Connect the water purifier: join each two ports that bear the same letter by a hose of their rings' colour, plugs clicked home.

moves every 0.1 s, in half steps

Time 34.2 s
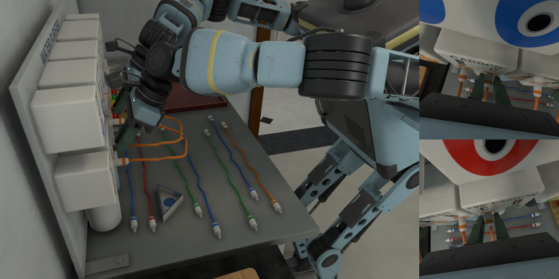C534 R441602434446583484472500596021e506547510 L453603392447583485474500596021e548543362

R500500500 L500500500
hold
R511488503502500499500 L511488503
R528468506501500497500 L529466508499500498500
R550460521501506497500 L556458510499494498500
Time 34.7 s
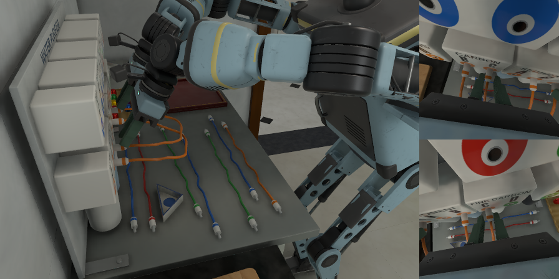C534 R445598435447584485473500596021e507545512 L457599393447584485473501596021e550540361

R574472536501516497500 L582474511502484499500
R586490548502522499500 L597492508500476500500
R589504553500526500500 L603504507500474500500
R590512555500528500500 L606512507502472499500e528466485
R592514554500528500500e511478533 L606516507501472497500
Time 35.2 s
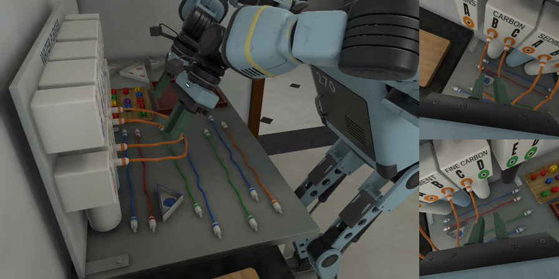C534 R466596447445584495492500600021e509537524 L481597395451584475455500589021e559530354

R590518555501528497500e511478526 L603516507499470498500
R585520558501532497500 L601520503500468500500
R575528557501534497500 L592528500502464499500
R561532554500536500500 L577532495501462497500
R548536550500536500500 L562536494501464497500
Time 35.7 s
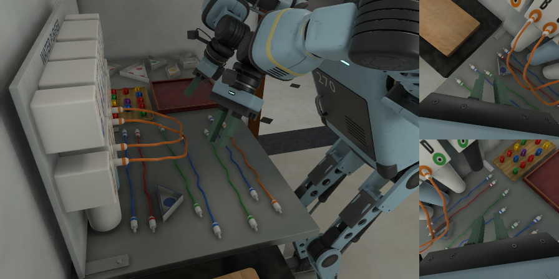C534 R489603464447584513524501597021e511534530 L508604396462584461428500569021e561526354

R537538545499536498500 L552538493500464500500
R532540541501536497500 L547538492500464500500
R529540539502536499500 L542540493500464500500
R525540536500536500500 L538540493500462500500
R525540536500536500500e494516494 L536540494501462497500e480516517
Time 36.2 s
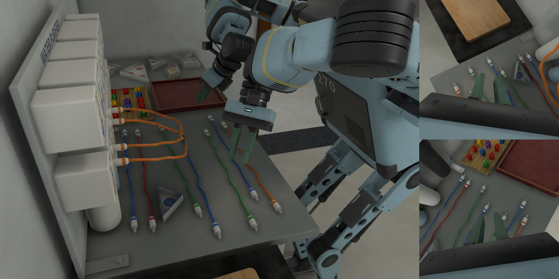C534 R497614475455584530555501583021e509539529 L520614394478584450408500540021e556530357

R527542535500534500500 L536540497502464499500
R527540533500534500500 L538540500500464500500
R529542531500536500500 L540542501500464500500
R530542529500536500500 L540542504500464500500
R536544527499534498500 L542544507500464500500
